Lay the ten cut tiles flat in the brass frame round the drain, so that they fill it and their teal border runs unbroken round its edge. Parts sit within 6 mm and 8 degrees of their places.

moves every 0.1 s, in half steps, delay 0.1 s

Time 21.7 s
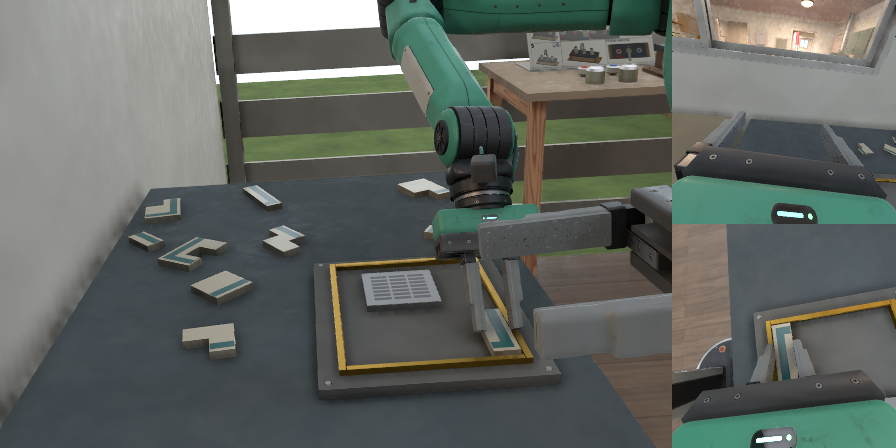C522 R540599418503582443400500495028e530523537 L523542331400508498498506600110e640606334

hold
hold
hold
hold
R503488501
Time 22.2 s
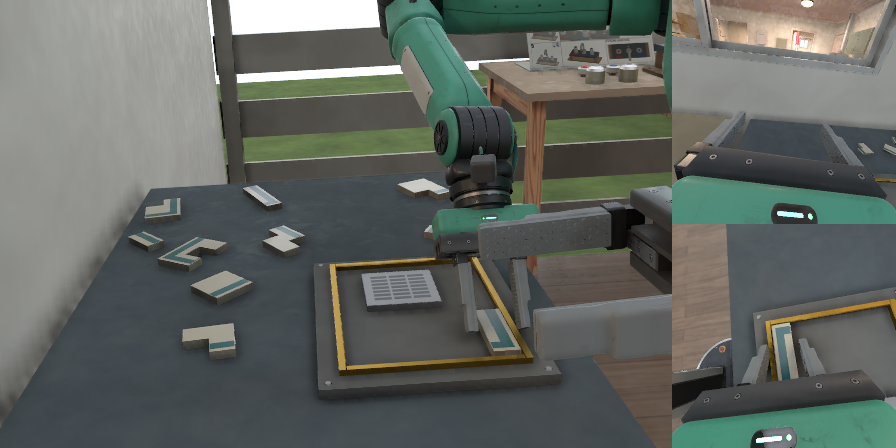C522 R540599418503582443400500495044e530523537 L523542331400508498498506600110e640606334

R500472500
R488464503500506500500e502472503
R475468506500514500500e503474505
R458478507498522501500e504486514
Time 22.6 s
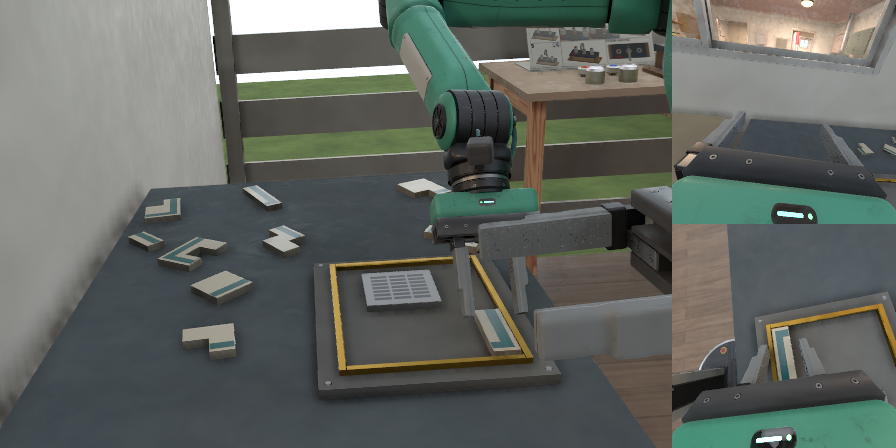C522 R539593419501582443400500498045e530520537 L523542331400508498498506600110e640607334

R442486509498528501500e504496514
R432492511498534501500e504504510
R427494512500536500500e502508508
R425494511500538500500e501508506
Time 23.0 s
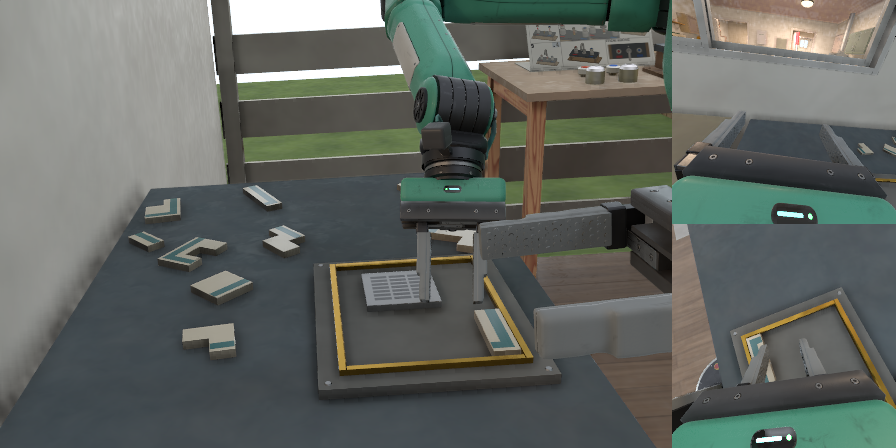C522 R526591420488581443402500520045e531519540 L523542332400508498498506600110e640606334

R426494513498538501500e500504500
R426496513499538503500e499508498
R426496513499538503500e499508494 Le502498503
R425500511498538501500e496510490
